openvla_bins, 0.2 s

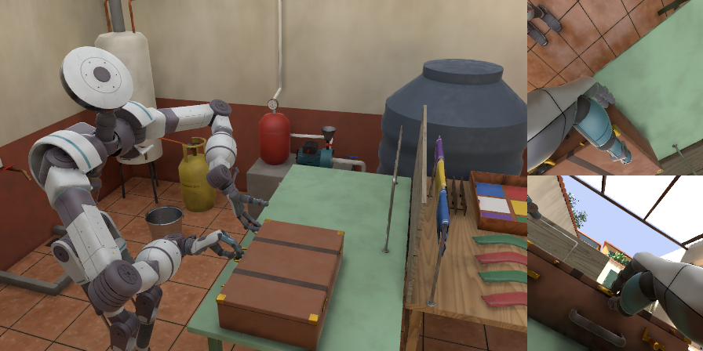R -100 300 1650, 85 53 2, 47 -73 -49, 1, tips 22 46 153, 30 67 155, 6 67 155. L -11 174 1881, 90 38 -20, 23 -82 -52, 110, tips 21 8 153, 30 -123 155, 6 -123 154. Base. Camera 1114, -2 -90 -44

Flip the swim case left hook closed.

128 128 128 128 128 128 0 128 128 128 128 128 128 128 128 128 120 142 119 128 130 129 236 128 128 128 128 128 128 128 128 128 128 128 128
